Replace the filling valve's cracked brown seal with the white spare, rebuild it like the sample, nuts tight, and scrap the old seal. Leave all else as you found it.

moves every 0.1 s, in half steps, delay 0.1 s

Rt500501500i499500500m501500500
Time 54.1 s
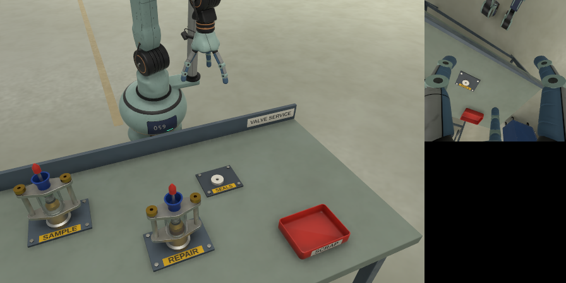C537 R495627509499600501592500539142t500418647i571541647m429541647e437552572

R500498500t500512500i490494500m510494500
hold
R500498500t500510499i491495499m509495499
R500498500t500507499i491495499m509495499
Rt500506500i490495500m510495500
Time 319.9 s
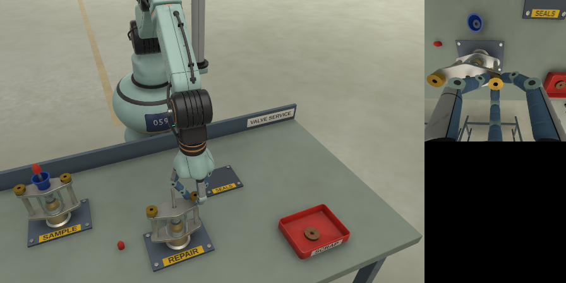C537 R489653391500600499599500488023t500481646i517510646m484509646e467549464

hold
hold
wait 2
R501500498501542498500
R502502499500586500500
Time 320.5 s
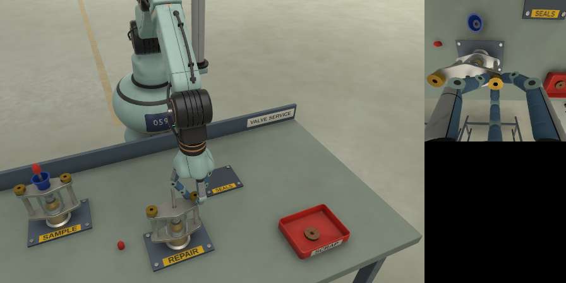C537 R489653391500600500599500484023t500481646i517510646m483509646e467549465

R504502499494598509500
R504502499487596517500t500508497i488495494m510495495
R506502502480592521500
R504502501476596520500
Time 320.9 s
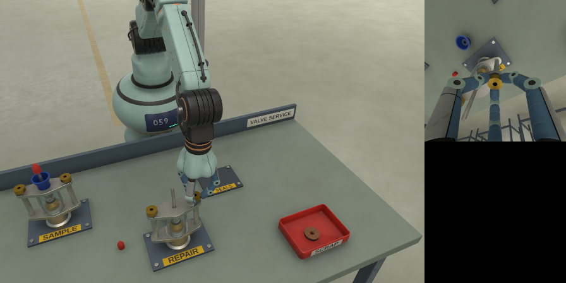C537 R490653391490599496564503423023t500480646i517509645m483508646e469549465

R502500499477602508500i490496496m511495495
R501500498476608496500
R499500498475614491500
R500500500476616489500
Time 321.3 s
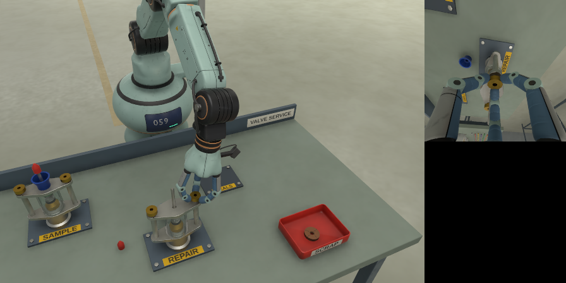C537 R490653391480598492492490401023t500480646i516510645m482509647e473549466

R501502498476616489500
R499502498476614489500m512493494
R499500498476612489500
R498502499476612489500
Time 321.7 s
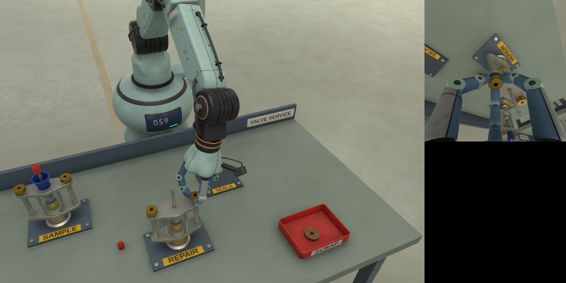C537 R490653392480598492420479444023t500481645i517510646m483510647e473549466

R498502499475612491500
R498502499475614491500
R498502499476616489500
R498502499478606490500i487495494m510493495
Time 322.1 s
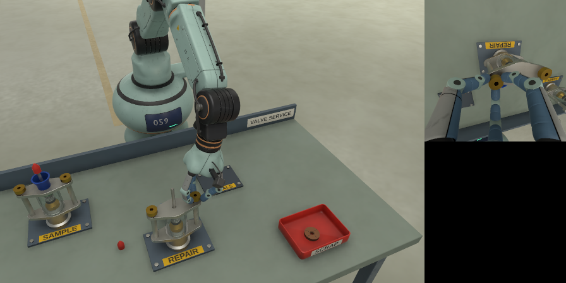C537 R490653392479598492406483528023t500481645i519510646m484510646e473549467

R498502499487566494500
hold
R498502499498504501500
Ri486496493m508493496
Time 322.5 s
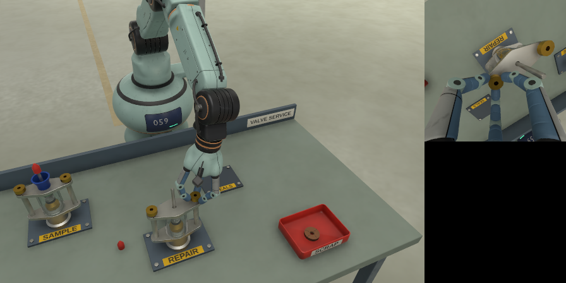C537 R490653392480598492424489564023t500481646i519510646m485510645e473549466

hold
Rt500506498i489497495m506495497
R498502499498498506500t500502499i496499498m502498499
R500502500499490510500t500499500i501500500m500501500
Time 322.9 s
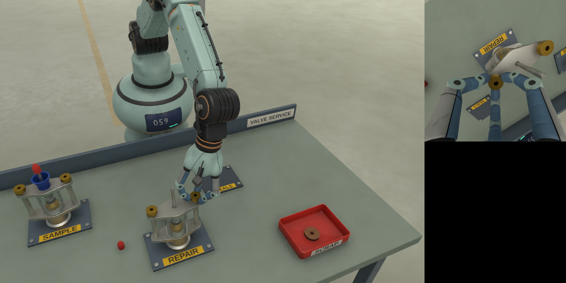C537 R490653392479597491424489564024t500480646i518510646m484510645e473549467

R500504500509452513500t500497500i503501500m498502500
R498502499520410512500t500495500i505502500m496503500
R499500498525392513500t500494500i505503500m494504501
R499500498527390514500i503502500m495503501
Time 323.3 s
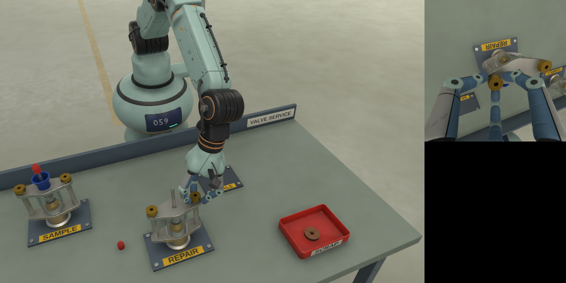C537 R490654391476596490405478522032t500476646i522512646m481512645e475550467

R500500500527390514500
R500500500528388512500
R500500500528388512500
R501500498527388514500m499500500
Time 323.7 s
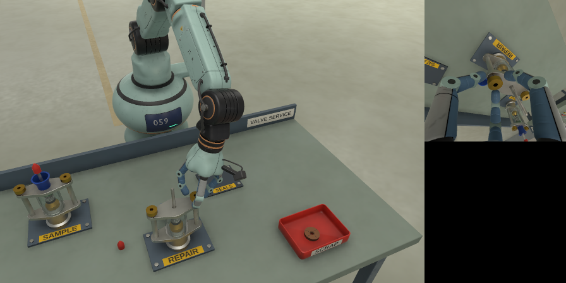C537 R490654391476596490424474440039t500473646i524513646m477514646e475550467

R501500498527390514500i500501500
R500500500529388514500
R500500500530388512500
R502500499528388512500
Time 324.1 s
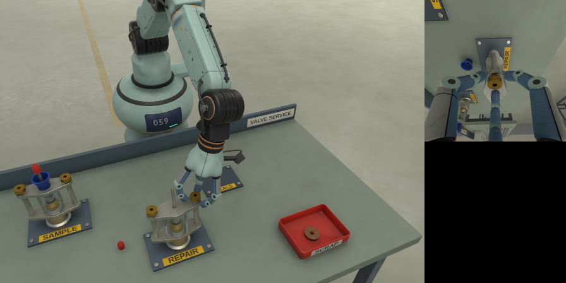C537 R490654391475596490496488401039t500473646i524514646m476514646e475550467

R502500499528388512500
R502500501527388514500
R500500500527388514500
R500500500527388514500
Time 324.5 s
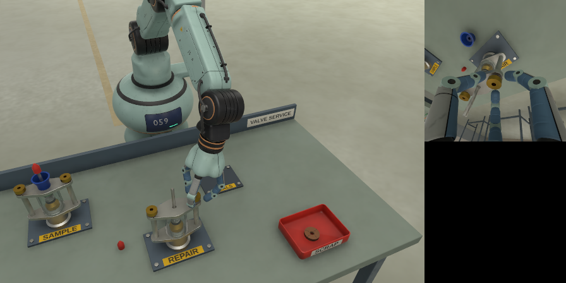C537 R490654391476597490572511431039t500473646i524514647m476514646e475550467

R499502502528390512500
R501502502530388512500
R500500500527388514500
R500500500527388514500
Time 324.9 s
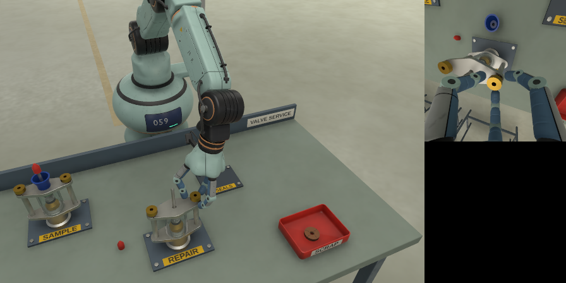C537 R490654391476597491596525510039t500473646i524514647m476514646e475550466

R499500502527388514500t500503500i495497499m504497499
R499500502528388512500i498499500m502499500
R500500500528390512500i496497499m504498499
R500500500528388512500t500499500i501500500m499500500
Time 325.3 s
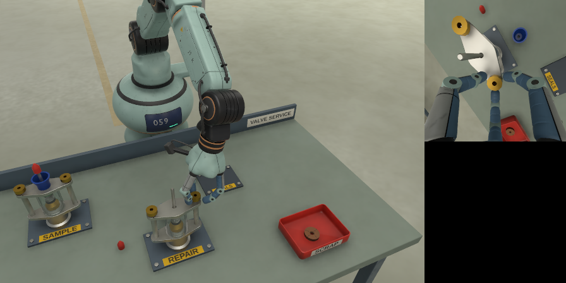C537 R490654391476597491553521582034t500475646i521513646m478513646e475550467

R500500500526390509500t500500501i500500501m500500501
R498498501525396507500t500505501i496498501m503498501
R498500501518434503500t500501500i499499500m501499500
R500500500507480498500t500506498i493496497m507496497
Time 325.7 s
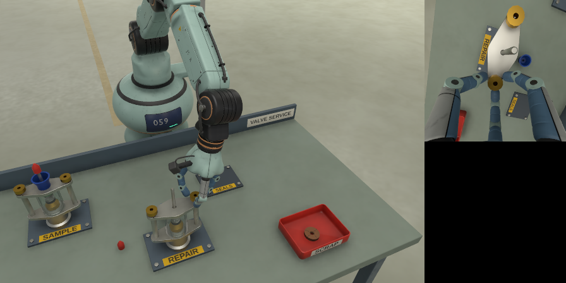C537 R490654392478597491478504598030t500477647i520511647m480512647e474550467

R501500498501502496500t500506500i495497500m504498500
R500500500497514497500t500504501i501501501
R500500500491548495500t500500499i498499499m501499500
R500502500484584491500t500504496i492496495m506496496
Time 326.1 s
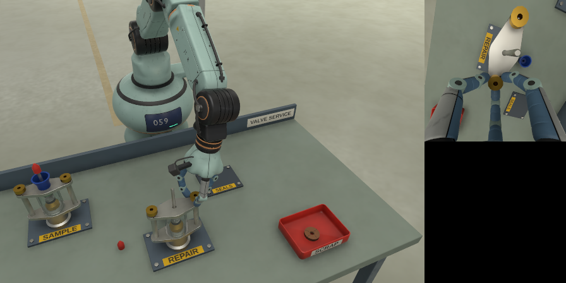C537 R490654391480598492484505599026t500479648i519511647m483511647e473549466

R500502500478604490500t500507496i489494494m508494495
R500500500478610490500t500508496i489494494m508494495
R501498498478612490500t500509496i489495495m508494495
R501498498476614489500i490496496
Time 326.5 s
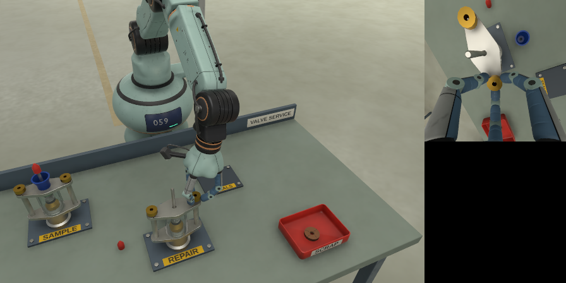C537 R490654392480598493558518580024t500479646i517509645m484510645e473550466

R501498498476614489500
R501498498476612489500m508493496
R501500498476614489500
R501500498476614489500
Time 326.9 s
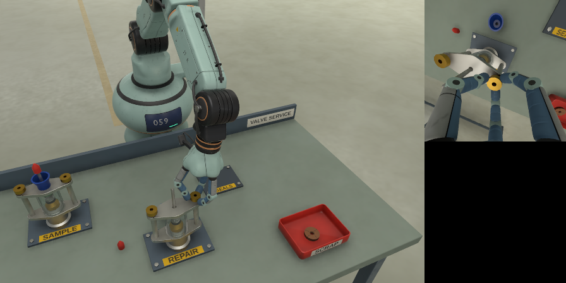C537 R490654391480598492598520505023t500479646i517509644m484510645e473550466

R501500498476614489500
R499500498476614489500
R499500498476614489500i492497498m509493495
R499500498476614489500
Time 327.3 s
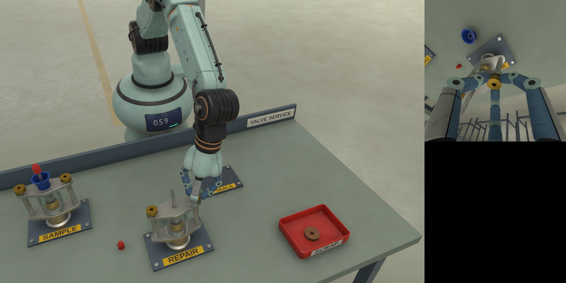C537 R490654391480598492568507427023t500479646i516509644m483510646e473550466

R498502499476614489500
R498502499476614489500
R498502499476614489500
R498502499476614489500t500507497i491496496m509491494
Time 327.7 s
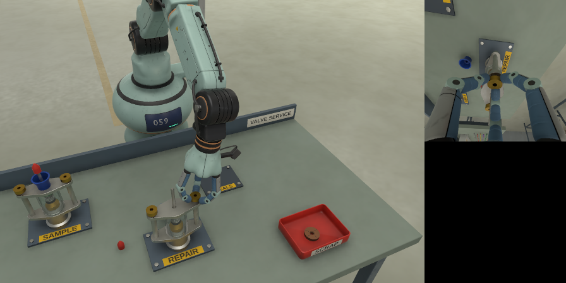C537 R490654391480598491489489401023t500480645i517509645m483510646e473549466

R498502499476614489500
R500502500478612490500
R500502500478614490500
R498502499476616489500
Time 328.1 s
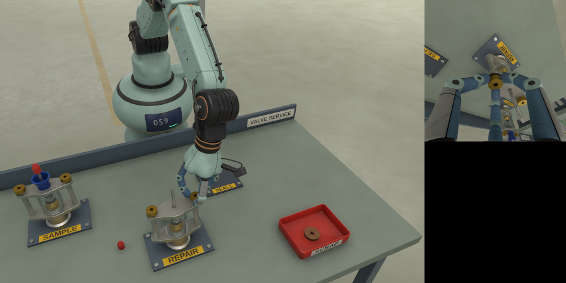C537 R490654391480598492419479446023t500481644i517510646m483511646e473549466

R498502499475614491500
R500502500475614491500t500506499i489495495m509490494
R500502500475614491500
R500502500478606490500
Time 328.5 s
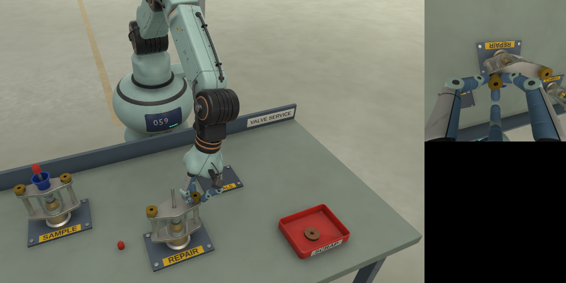C537 R490654391480598492406483530023t500480645i517510646m484510645e473550466

R500504500485568494500m508492495
hold
hold
Rt500508497i490493494m508494496
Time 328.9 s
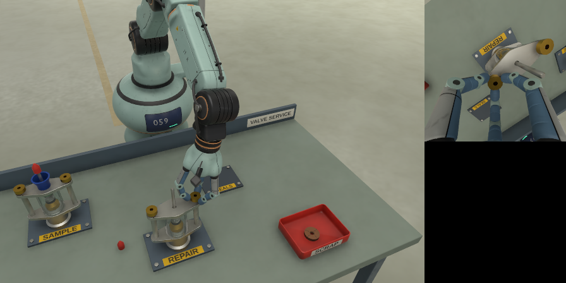C537 R490654392480598492426490566023t500480646i517511646m484509644e473549467

R500500500500500500500
hold
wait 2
R500502500498498506500t500506497i491494495m506495497
R502504499499490512500t500503499i496498498m503498499
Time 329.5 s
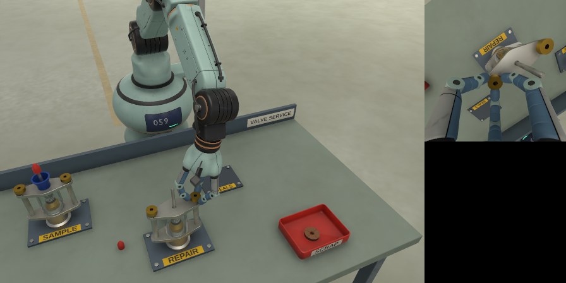C537 R490654392480598492426490566023t500480646i517510646m484509644e473549467

R502504499508450515500t500499500i501500500m500501500
R500502500521410514500t500497500i503501500m498501500
R499500498527392514500t500495500i504501500m496502500
R499500498528390512500t500496500m497502500
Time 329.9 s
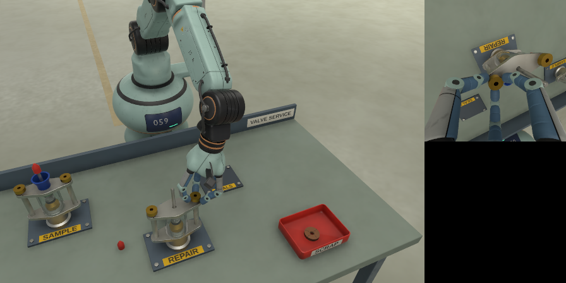C537 R490654392475596490408480535027t500478646i519512647m482509644e475550467

R500500500528388512500
R500500500527388514500t500498501i503501500m499501501
R501500498527386514500m498502502
R501500498528390512500i502501500m497502502
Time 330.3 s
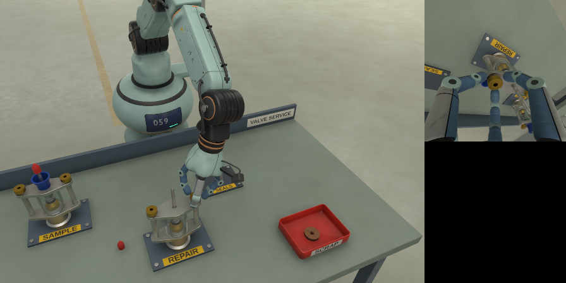C537 R490654391475596489417473451034t500474646i522513647m480511645e475550467

R500500500530388512500t500499500
R500500500530388512500
R500500500528388512500m499501500
R501500498528388512500m499501500
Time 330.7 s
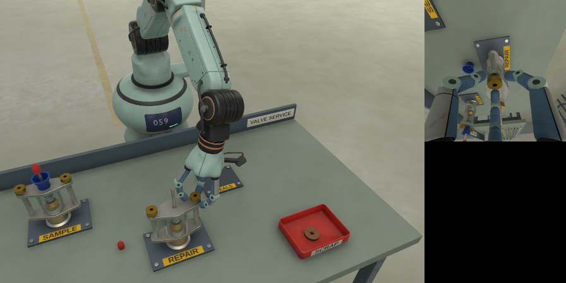C537 R490654391476596490485486402038t500473647i524514647m477513646e475550467

R502500501527386514500
R502502501527388514500
R502500501527386514500
R500500500527388514500
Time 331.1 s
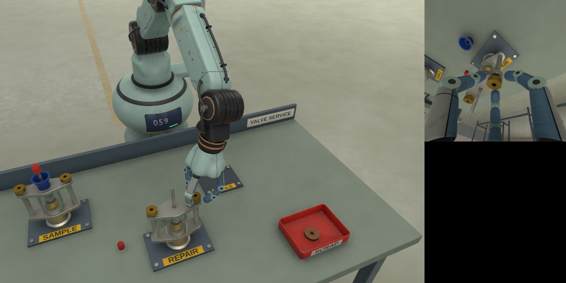C537 R490654391476597490563507423039t500472647i524514647m476514646e475550467

R500500500529388514500
R500502500530388512500
R502500501528388512500
R499500502527388514500
